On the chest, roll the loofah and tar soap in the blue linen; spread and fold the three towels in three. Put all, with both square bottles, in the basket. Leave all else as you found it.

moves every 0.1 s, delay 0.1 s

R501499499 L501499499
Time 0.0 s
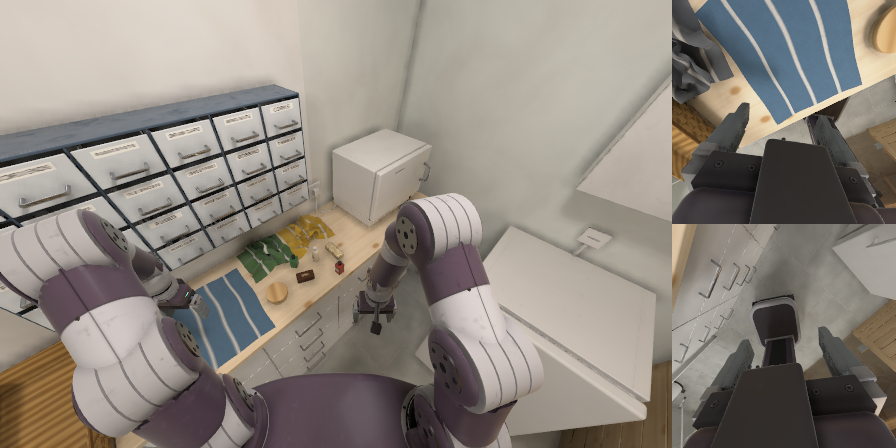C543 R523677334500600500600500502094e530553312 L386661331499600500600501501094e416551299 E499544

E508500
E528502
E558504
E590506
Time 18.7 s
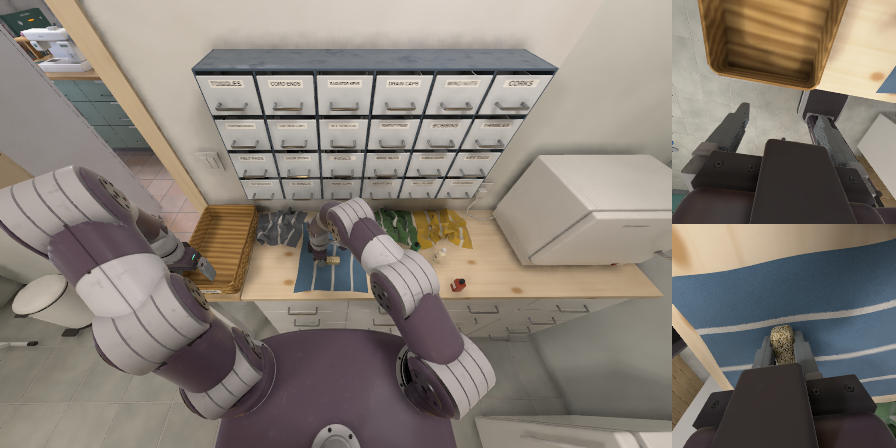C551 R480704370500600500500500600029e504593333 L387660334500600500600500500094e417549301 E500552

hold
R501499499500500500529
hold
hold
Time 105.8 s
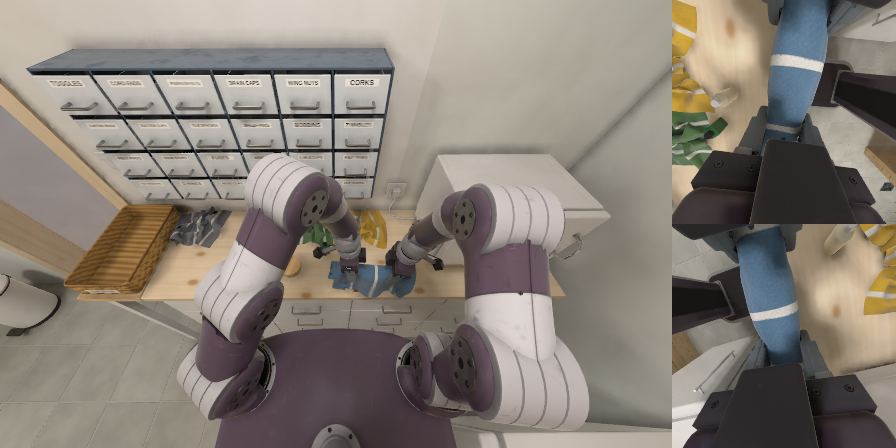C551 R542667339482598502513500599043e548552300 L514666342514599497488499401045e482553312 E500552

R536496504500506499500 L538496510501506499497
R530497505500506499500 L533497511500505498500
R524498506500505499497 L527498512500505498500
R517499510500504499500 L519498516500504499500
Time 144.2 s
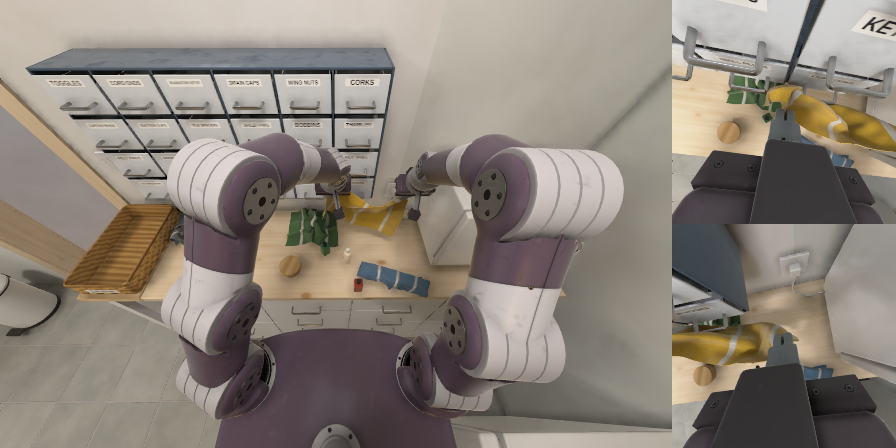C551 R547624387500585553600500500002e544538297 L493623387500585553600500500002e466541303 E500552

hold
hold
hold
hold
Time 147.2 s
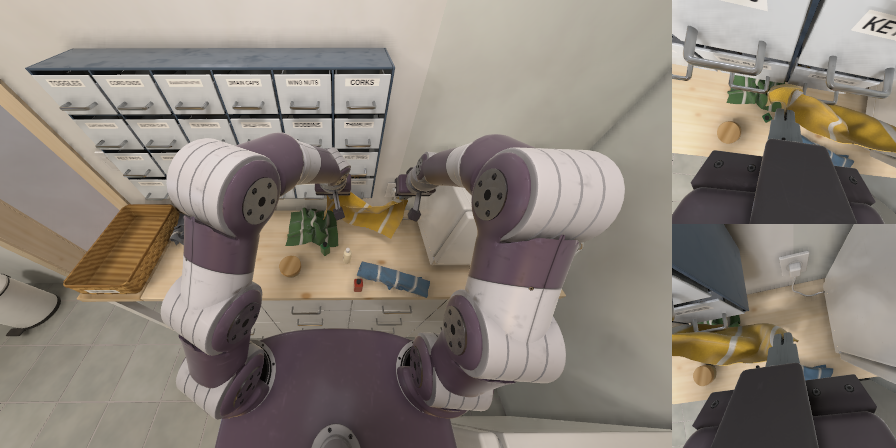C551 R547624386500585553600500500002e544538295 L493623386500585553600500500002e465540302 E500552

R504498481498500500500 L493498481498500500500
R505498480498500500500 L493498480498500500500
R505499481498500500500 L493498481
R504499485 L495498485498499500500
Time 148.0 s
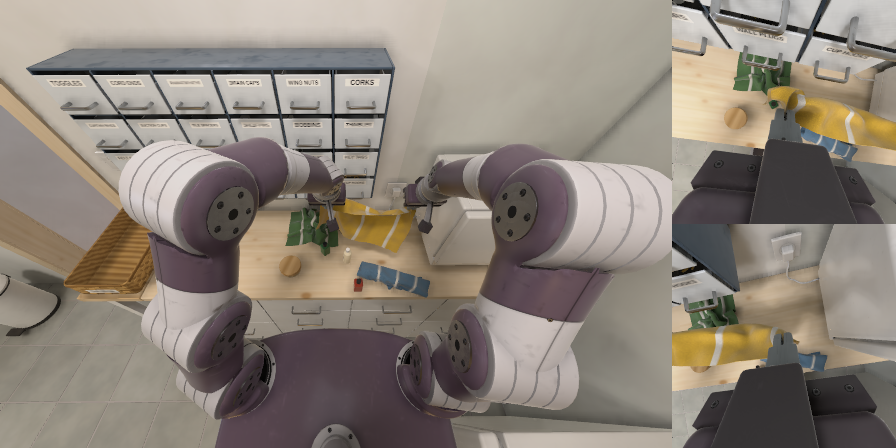C551 R551624376500586550600500500002e544536288 L489623376500587550600500501002e462537295 E500552

hold
hold
hold
hold
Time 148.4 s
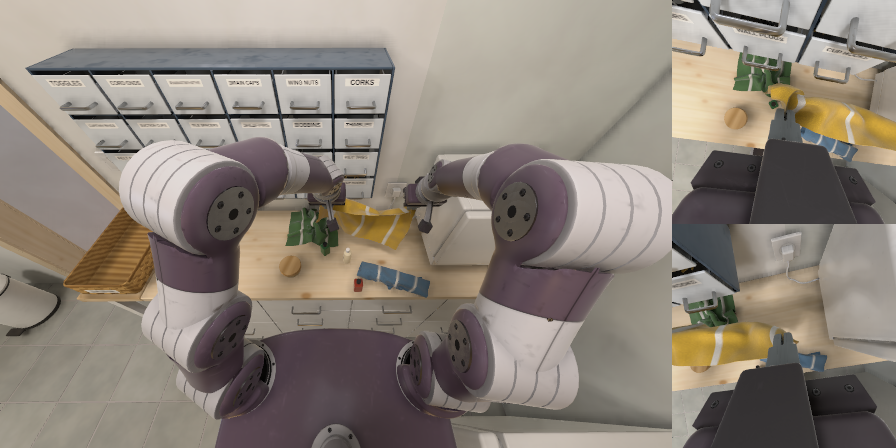C551 R551624375500586550600500500002e544536288 L489623376500587550600500501002e462537295 E500552

hold
hold
hold
hold
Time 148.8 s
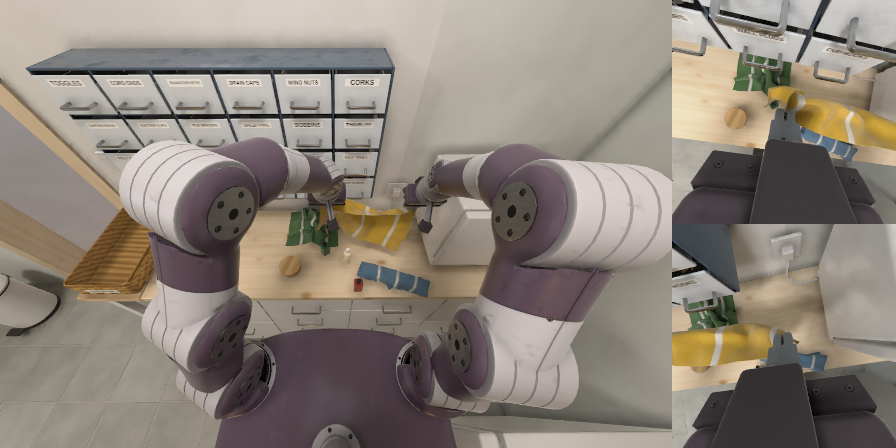C551 R551624376500586550600500500002e544536288 L489623376500587550600500501002e462537295 E500552

hold
hold
hold
hold
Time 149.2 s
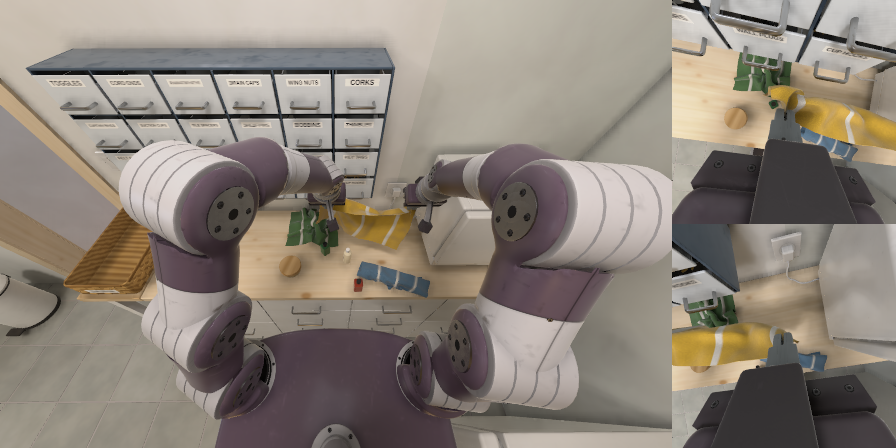C551 R551624376500586550600500500002e544536288 L489623376500587550600500501002e462537295 E500552

hold
hold
hold
hold
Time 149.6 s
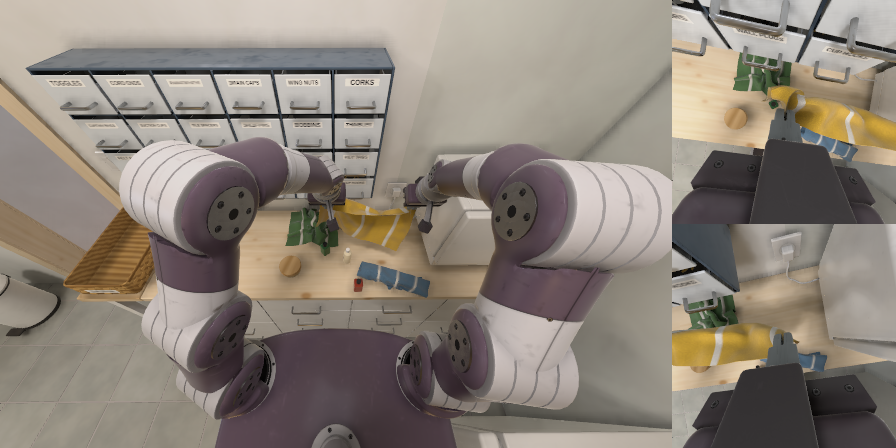C551 R551624376500586550600500500002e544536288 L489623376500587550600500501002e462537295 E500552

hold
hold
hold
hold
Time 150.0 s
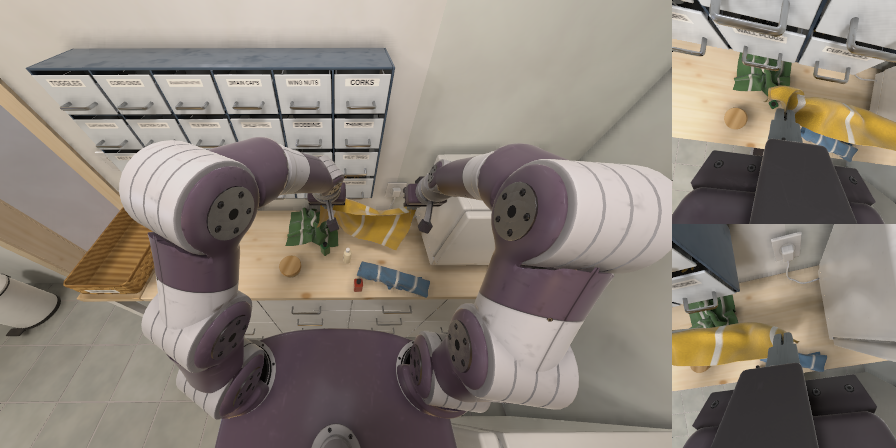C551 R551624376500586550600500500002e544536288 L489623376500587550600500501002e462537295 E500552

hold
hold
hold
hold
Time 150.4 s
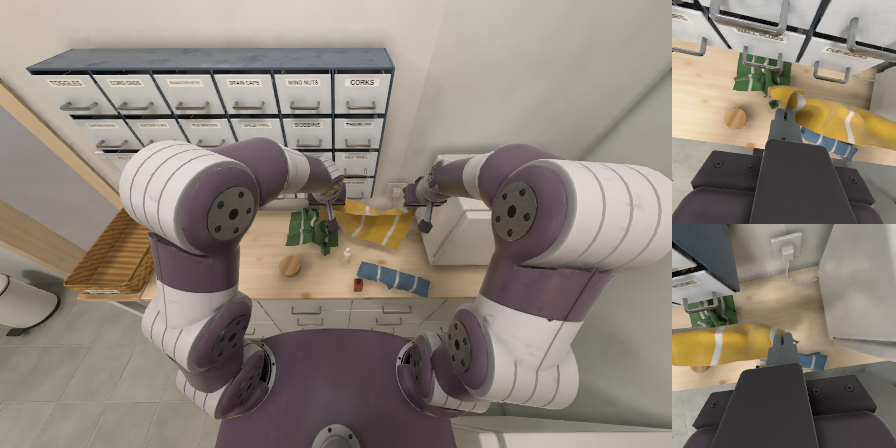C551 R551624376500586550600500500002e544536288 L489623376500587550600500501002e462537295 E500552

hold
hold
hold
hold
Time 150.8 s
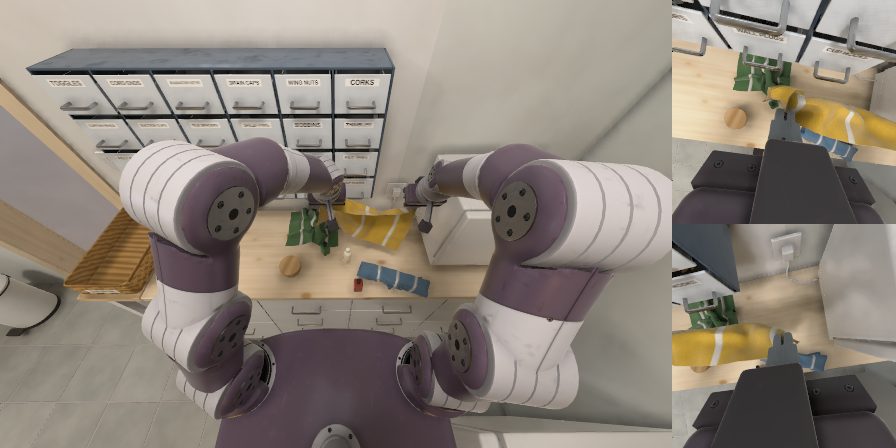C551 R551624376500586550600500500002e544536288 L489623376500587550600500501002e462537295 E500552

hold
hold
hold
hold
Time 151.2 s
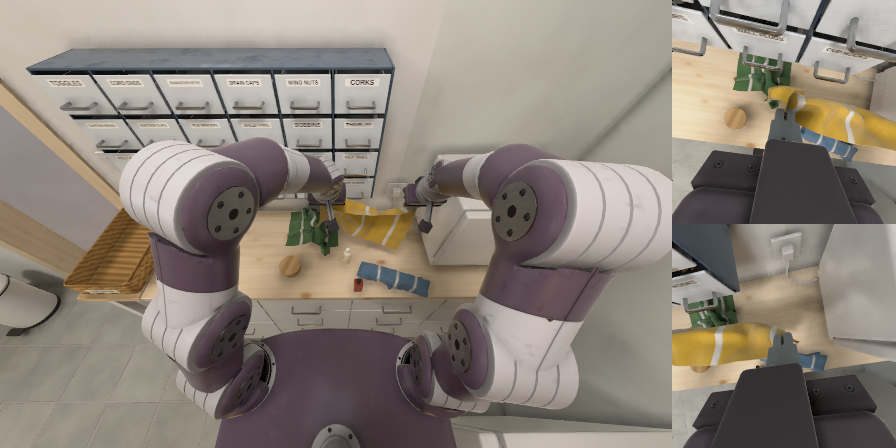C551 R551624376500586550600500500002e544536288 L489623376500587550600500501002e462537295 E500552

hold
hold
hold
hold
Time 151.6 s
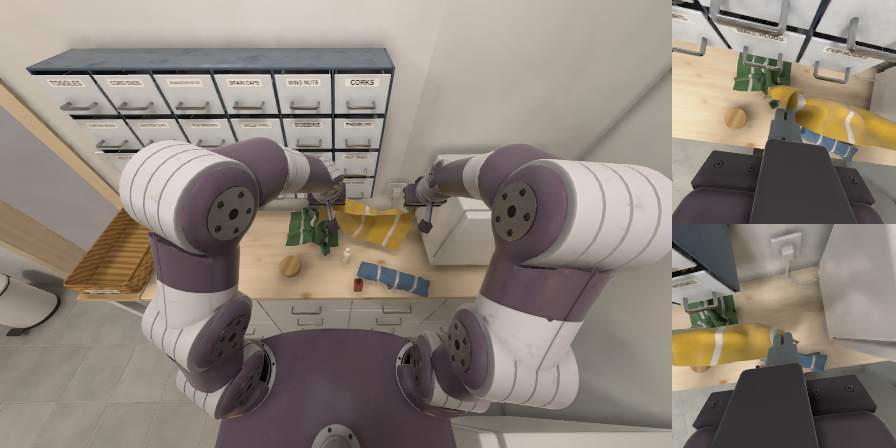C551 R551624376500586550600500500002e544536288 L489623376500587550600500501002e462537295 E500552

hold
hold
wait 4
R500495498 L499496498
R500491497499500500500 L499491497499500500500
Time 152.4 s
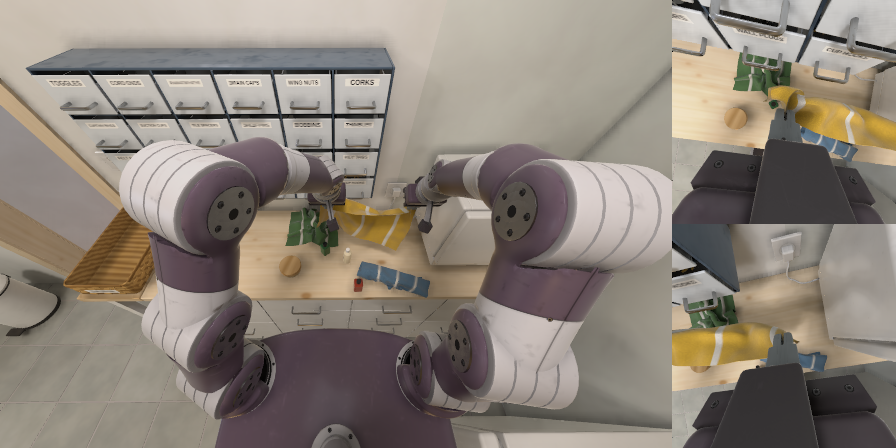C551 R551624376500586550600500500002e544536288 L489623376500587550600500501002e462537295 E500552

R500485495498500500500 L499485496
R500481495498500500500 L499482495498500500500
R500484496498500500500 L499485496498500500500
R500490497 L499490498
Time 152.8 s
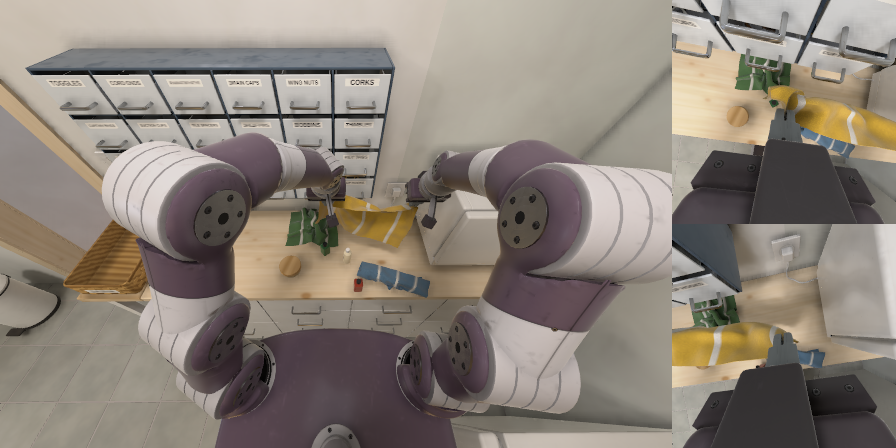C551 R551618374500587549600500501002e544534285 L489617375500588548600500500002e461536293 E500552

R500495499 L499495499499500500500
hold
hold
hold
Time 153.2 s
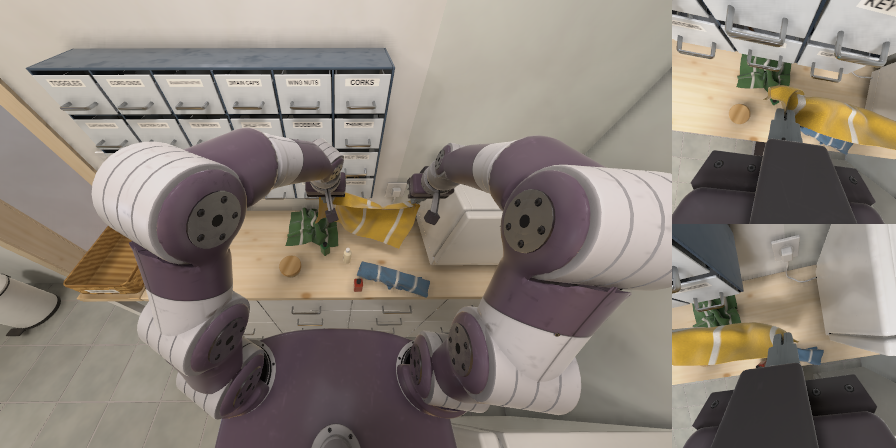C551 R551616374500588547600500501002e544534284 L488615375500588547600500500002e460535292 E500552

hold
B500503504
B501512514
B502524527
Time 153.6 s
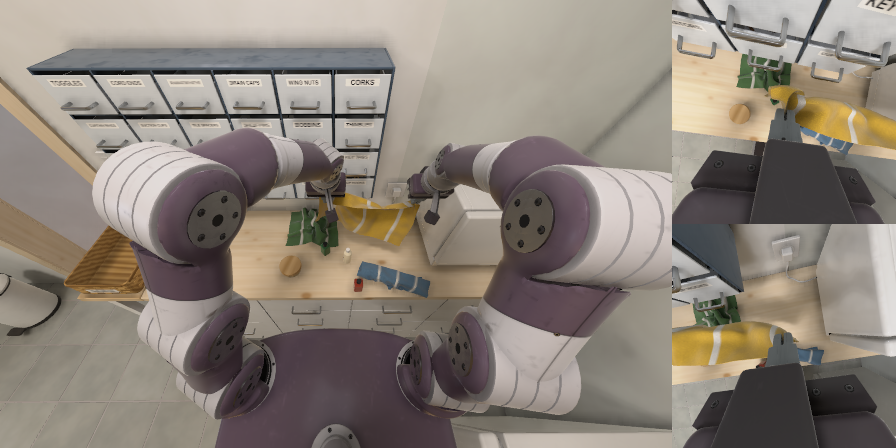C551 R551616374499588548600501501002e541534285 L488615375500588547600500500002e457535292 E500552

B503534540
B504544552
L495499499 B504553561
B503559567
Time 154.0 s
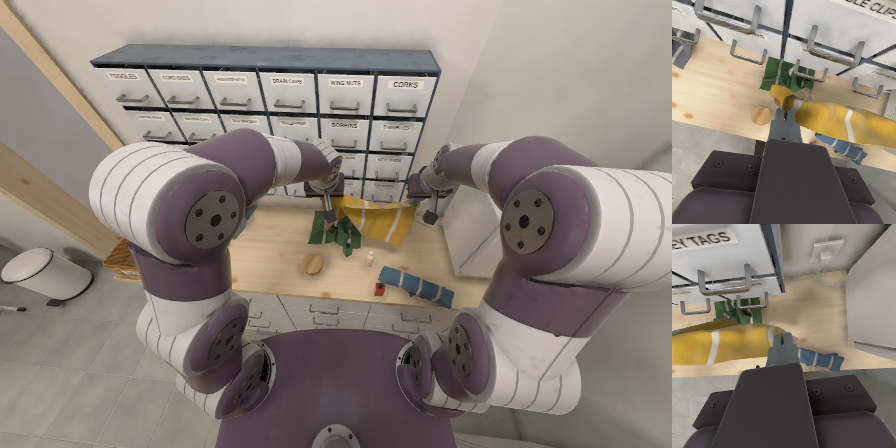C551 R550616374499588547600500501002e539534286 L487615375500588547600500500002e454535291 E500552

B503562572
B503563574
B503562573
B503558568
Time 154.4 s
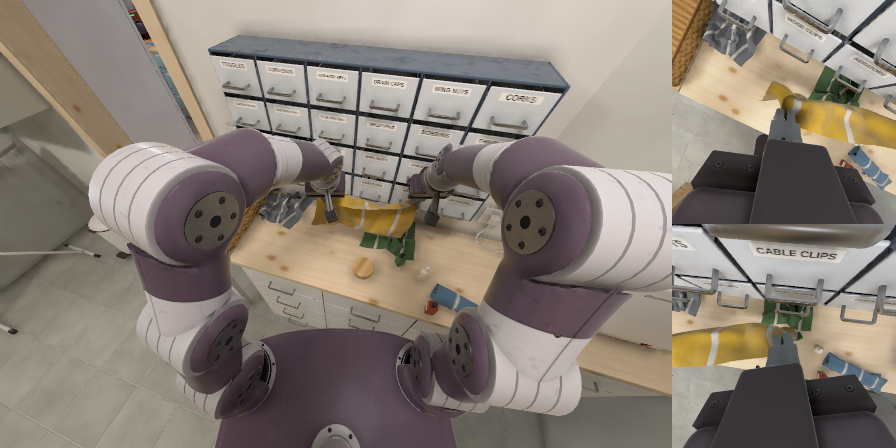C551 R551616373500588547600500500002e544534283 L488615374500588547600500500002e460535291 E500552

R500499498500500500500 B503553561
R503499498 B503546553
B503535541
B502525529
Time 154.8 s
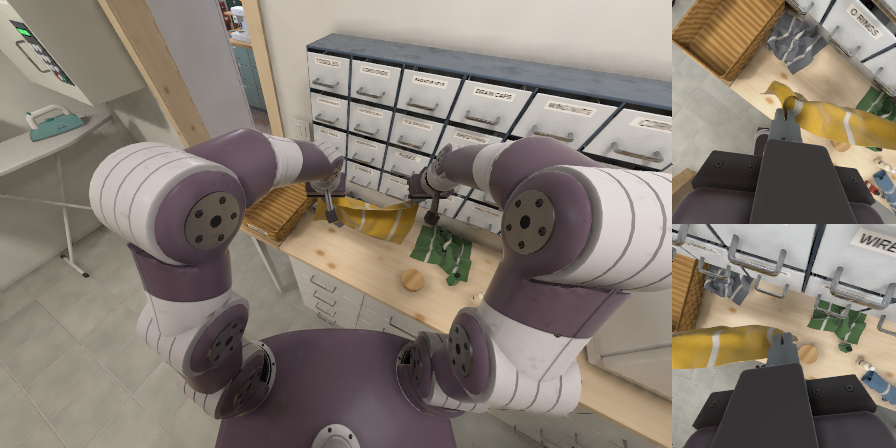C551 R552616373500588547600500500002e546534283 L489615374501588547600499500002e462535291 E500552

B501514516
hold
hold
hold
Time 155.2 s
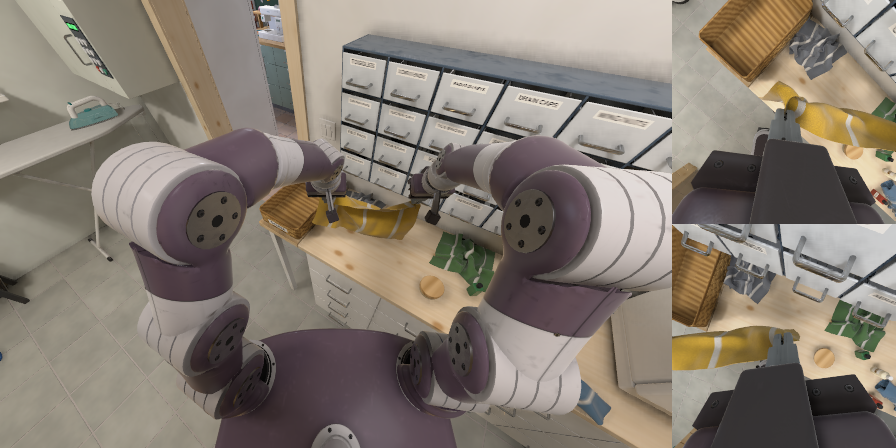C551 R552615374500588547600500500002e546534284 L489615374500588547600500500002e462535292 E500552

hold
hold
hold
hold
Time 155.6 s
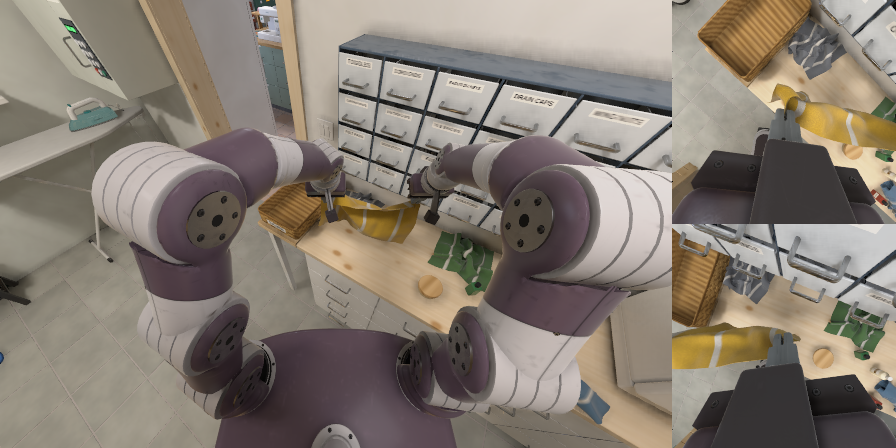C551 R551616374500588547600500500002e544534284 L488615375500588547600500500002e460535292 E500552

hold
hold
E492500
E469500
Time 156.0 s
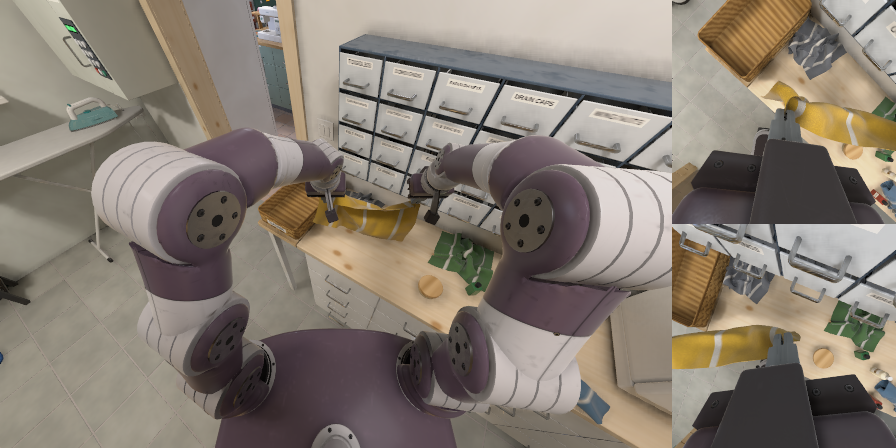C551 R551616374500588547600500500002e544534284 L488615375500588547600500500002e460535292 E500552

E441500
E425500
E432500
E456500
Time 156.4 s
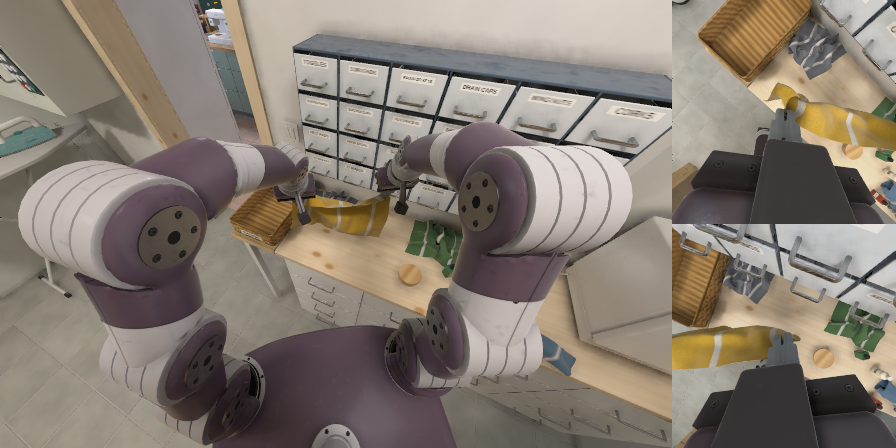C551 R524616382490588546598500520002e534534293 L462615371491588546598500520002e450535284 E489552

hold
hold
hold
hold
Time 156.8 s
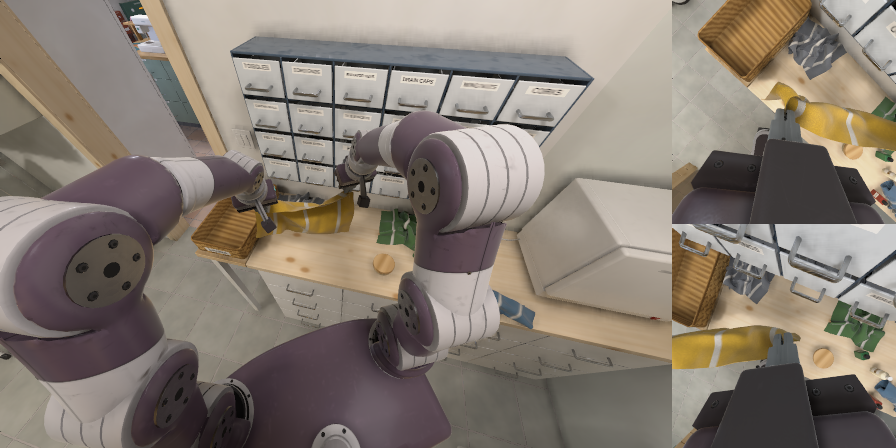C551 R501616385484588544594500535002e525534298 L442615364484588544594500534002e444535277 E480552

hold
hold
hold
hold
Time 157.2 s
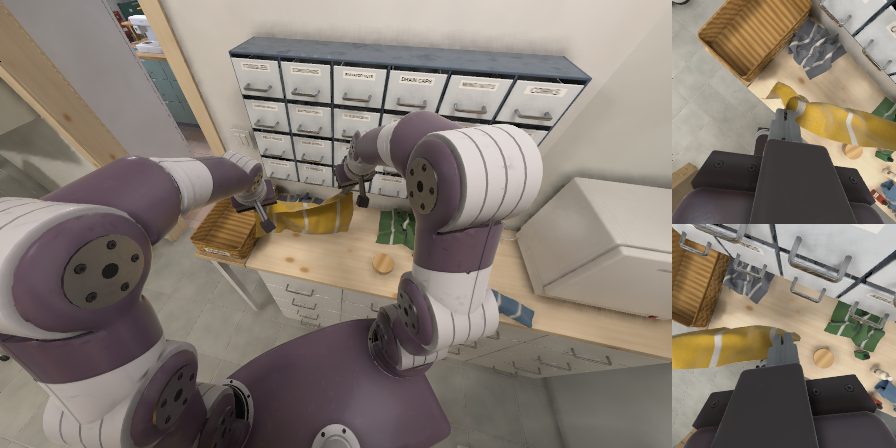C551 R501616385483588544594500535002e525534298 L442615364484588544594500535002e444535277 E480552

hold
hold
hold
hold
hold
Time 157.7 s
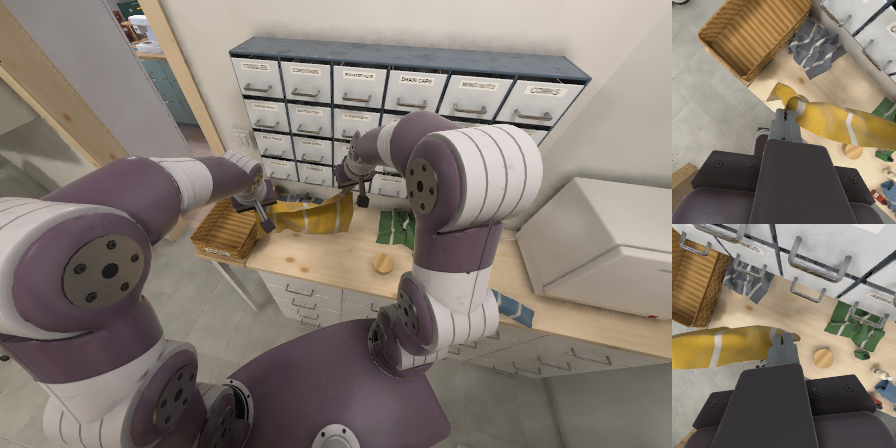C551 R501616385484588544594500535002e525534298 L442615364484588544594500535002e444535277 E480552

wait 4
R503500499500502500500 L502501503500502500500
R507502500499505500500 L504502509500504500500
R513506501499508499500 L508505518499508499500
R517509503499511499500 L512508525499511499500
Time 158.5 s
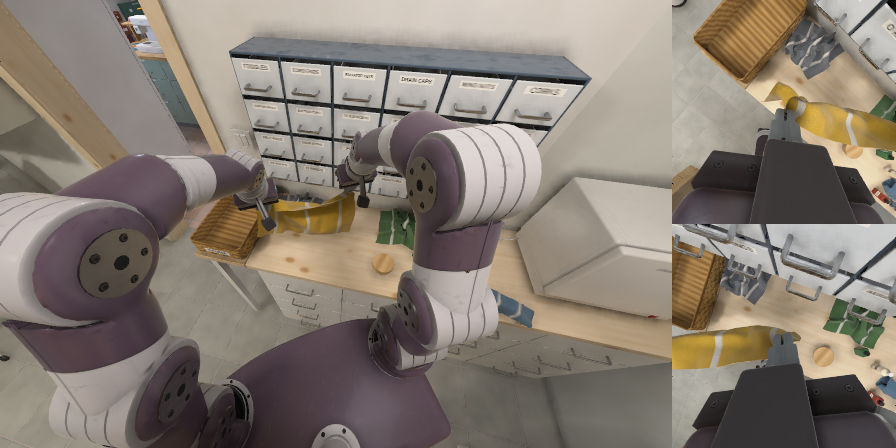C551 R504617386487589544596500528002e525534300 L444616369487589544596500528002e444537282 E480552

R518510503498512499500 L513510527499512500500
R518510503498511499500 L513510527499512500500
R517510503498511499500 L513511527499511499500
R516511503499511500500 L513511526499511499500
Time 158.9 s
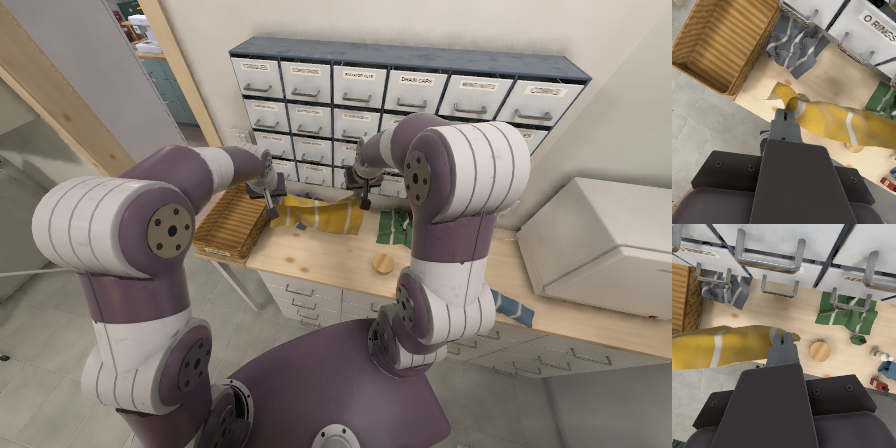C551 R512622388495590543599500511002e526535303 L450621381495590542599500511002e445543293 E480552

R515512503499510500500 L513512525500511499500
R514513503498510499500 L513513524500510500500
R513513503498510499500 L513514524499509500500
R512514504499509500500 L513514524499509500500
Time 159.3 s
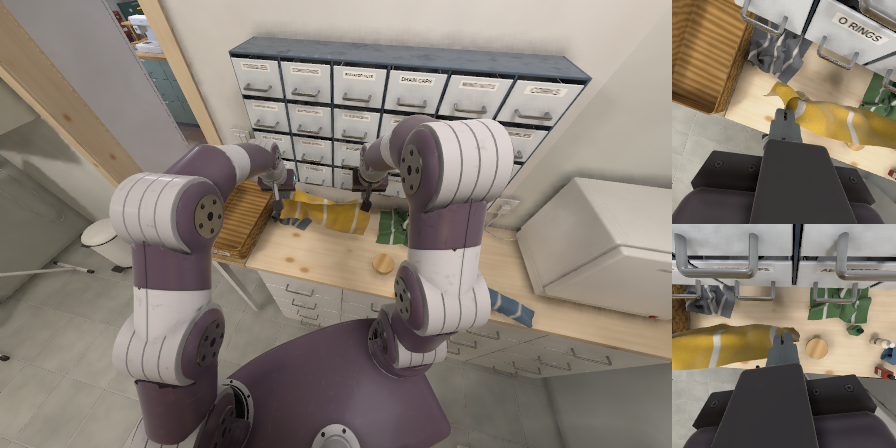C551 R519628390502591541600500496002e526537308 L455627392501591540600500496002e447552304 E480552

R512515504499509500500 L513515523499509499500
R511515504499509500500 L513516523500509499500
R510516505499508500500 L513517522500509500500
R509516505499507500500 L512517521499508500500
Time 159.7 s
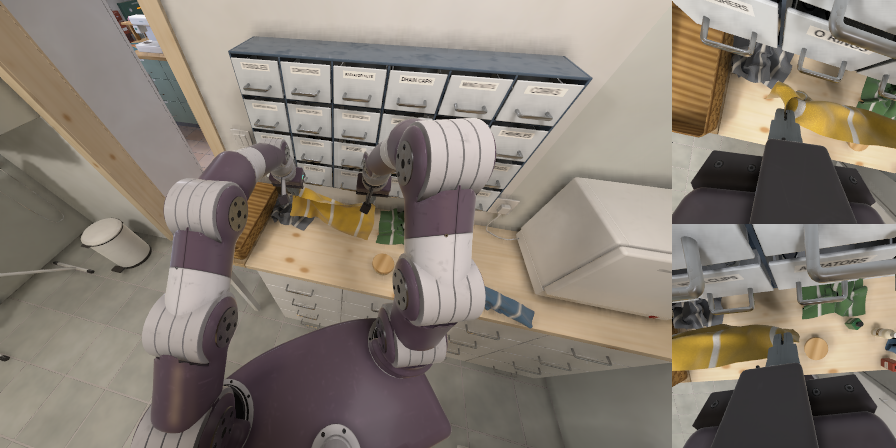C551 R523635392506592539599500484002e526539313 L461634402506592538599500485002e448561312 E480552

R506512503499505500500 L510513516499506500500
R503507501500503500500 L506508509
R501502499500502500500 L502503503501501500500
L500499499501501500500
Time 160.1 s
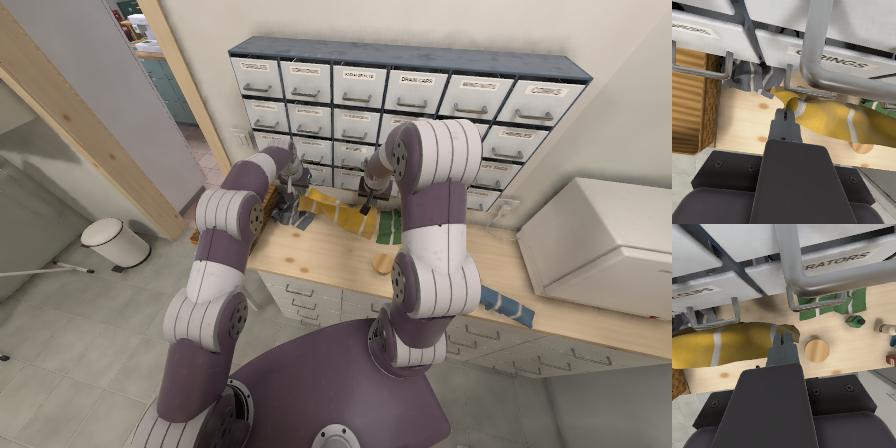C551 R526640393508593537597500477002e526542318 L464639408509593536597500478002e450573319 E480552

hold
R500499499
hold
hold
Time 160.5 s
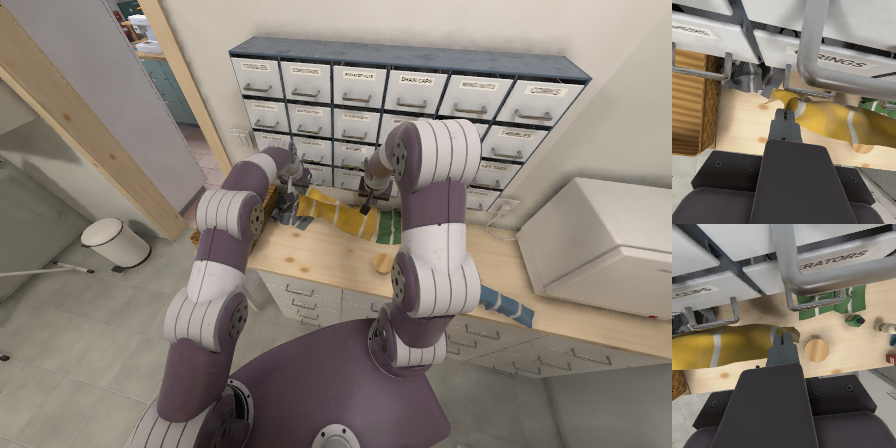C551 R526640394508593537597500477002e526542318 L464639408509593537597500477002e450573320 E480552

hold
hold
hold
hold
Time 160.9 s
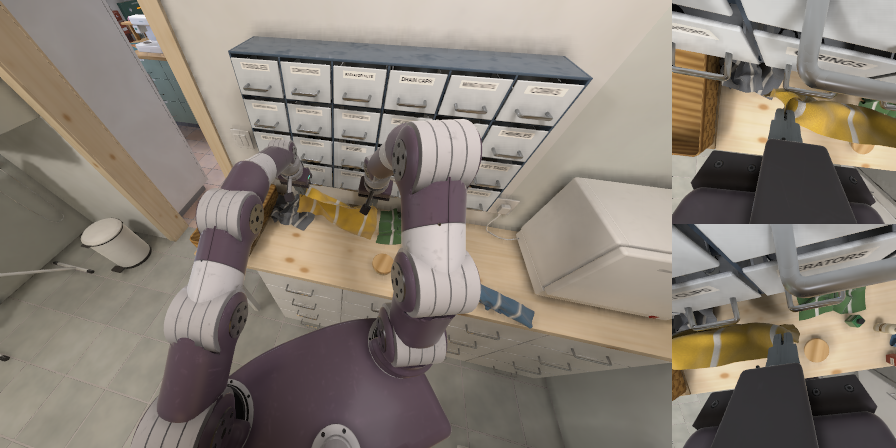C551 R526640394508593537597500477002e526542318 L464639408509593537597500477002e450573320 E480552

hold
hold
hold
hold
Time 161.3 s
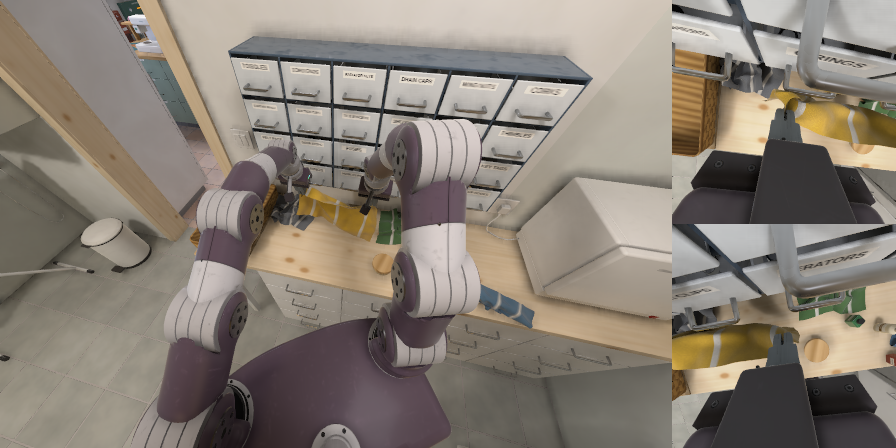C551 R526640394508593537597500477002e526542318 L464639408509593537597500477002e450573320 E480552

hold
hold
hold
hold
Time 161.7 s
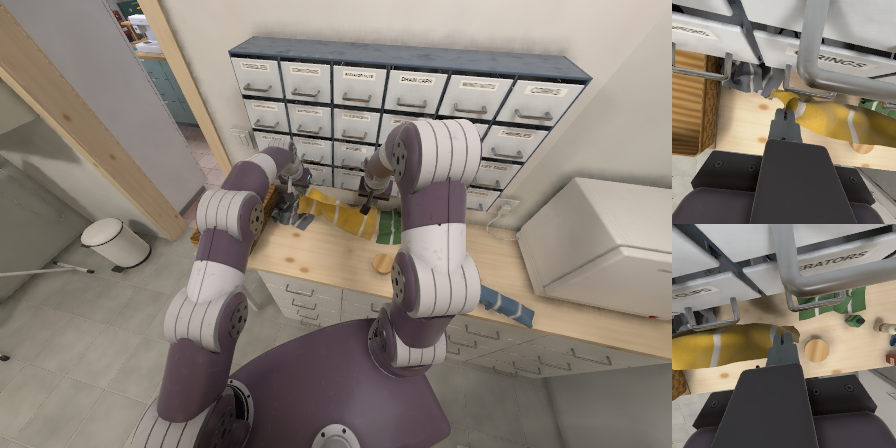C551 R526640394508593537597500477002e526542318 L464639408509593537597500477002e450573320 E480552

hold
hold
hold
hold
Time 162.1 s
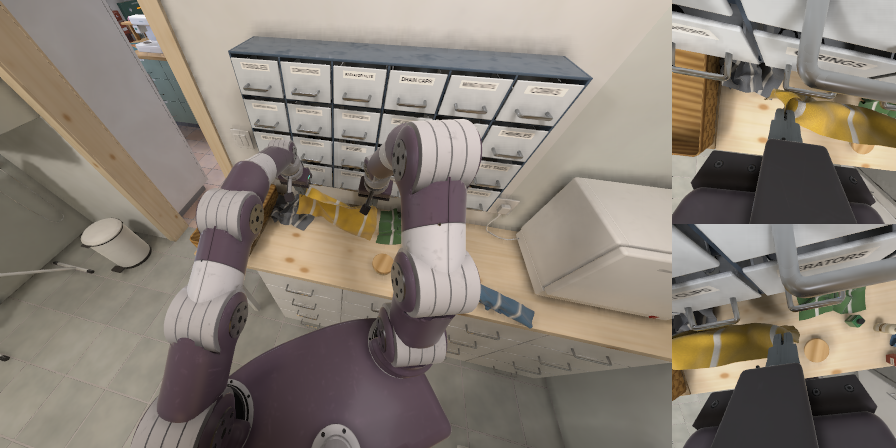C551 R526640394508593537597500477002e526542318 L464639408509593537597500477002e450573320 E480552

hold
hold
hold
hold
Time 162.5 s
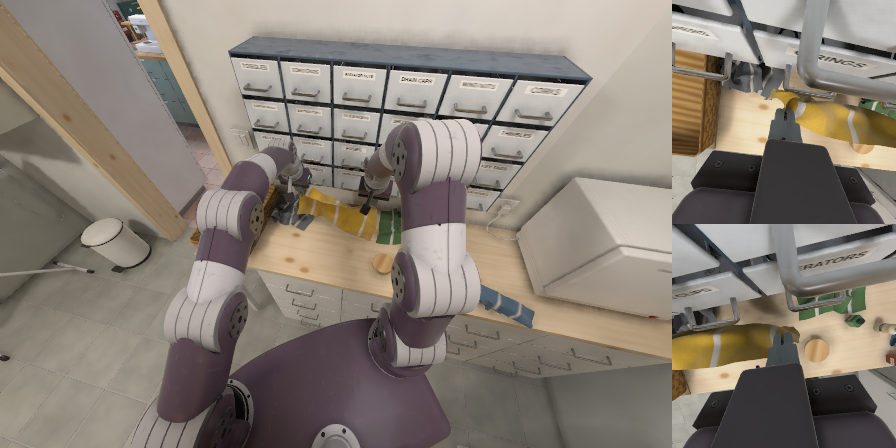C551 R526640394508593537597500477002e526542318 L464639408509593537597500477002e450573320 E480552

hold
hold
hold
hold
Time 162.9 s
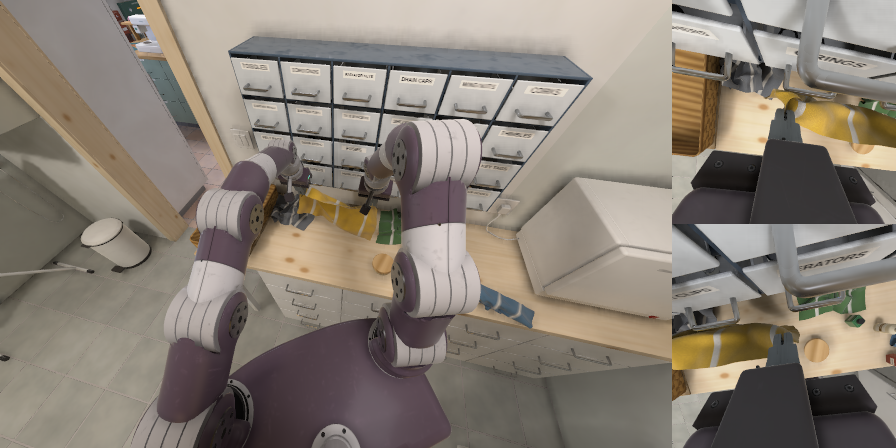C551 R526640394508593537597500477002e526542318 L464639408509593537597500477002e450573320 E480552

hold
hold
R498503494 L499503494
R497508489 L497508489
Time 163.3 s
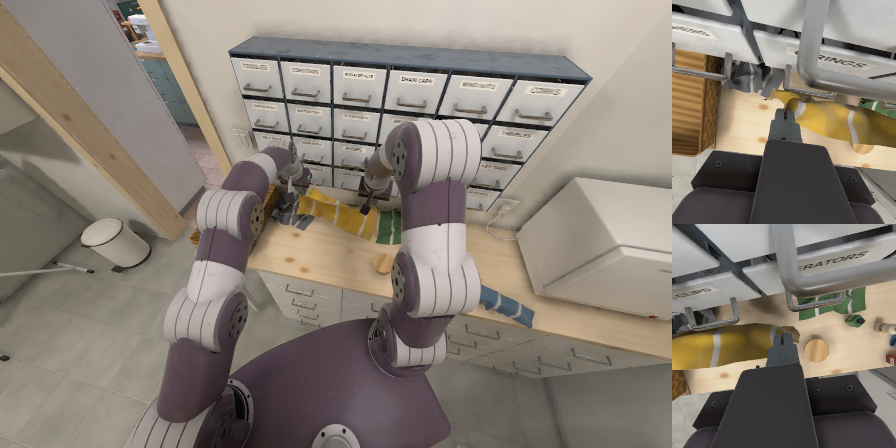C551 R526641393508593537597500477002e526542318 L464640407509593537597500477002e450572319 E480552

R495515482 L495515481
R494521475 L494521474
R493524472499500500500 L493523472498500500500
R493524472497500501500 L493524471497500501500
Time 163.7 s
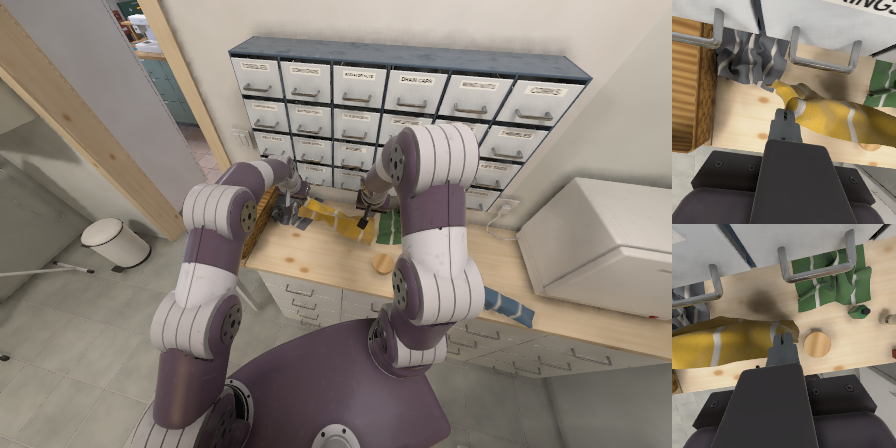C551 R523650384508593536597500477002e525544317 L462649398509593536597500477002e449566316 E480552

R493524473496500501500 L493525472496500501500
R493526473496500501500 L493526472495500501500
R493526473496500501500 L493525473495500501500
R493526473495500501500 L493526473496500501500
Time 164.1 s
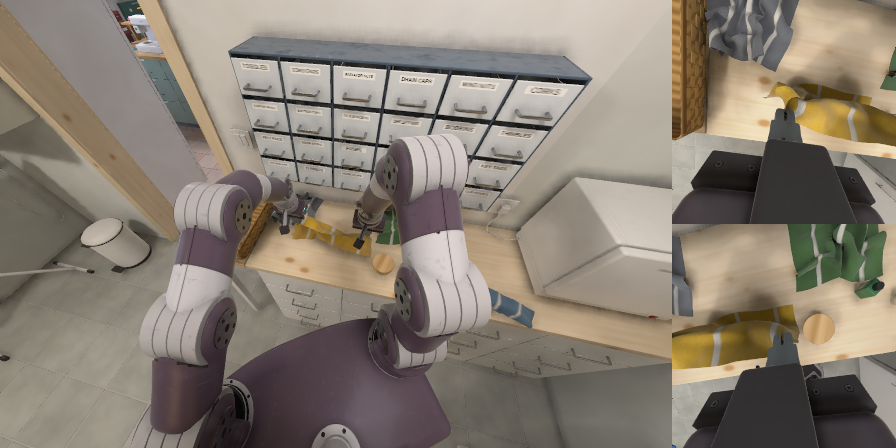C551 R521660374507595531597500477002e524547317 L460659388508595531597500477002e449565314 E480552

R493526473495500501500 L493526473496500501500
R494527474495500501500 L494527474495500501500
R494528475495500502500 L494528475494500501500
R494529476495500502500 L494529476495500502500
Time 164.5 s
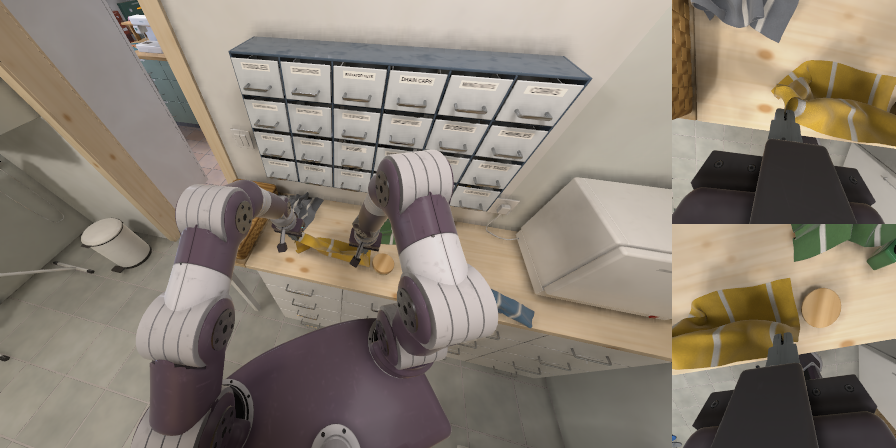C551 R518674362506597523597500477002e522555318 L457673376506597523597499477002e448567316 E480552

R494529476495500501500 L494529476496500502500
R494529477496500501500 L495529476496500501500
R494529478497500501500 L495529478496500501500
R495530480496500501500 L495531480496500501500
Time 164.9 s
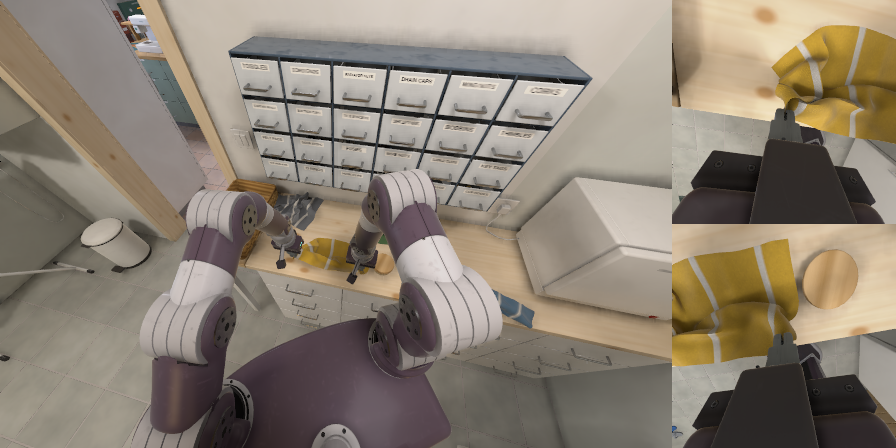C551 R516688352504598517597500477002e520565319 L455686367504598517597500477002e448573318 E480552

R496532484496500502500 L496533484496500501500
R497532490496500502500 L497532489496500501500
R499525494 L499525494497500500500
R500515497499500500500 L500516497498500500500
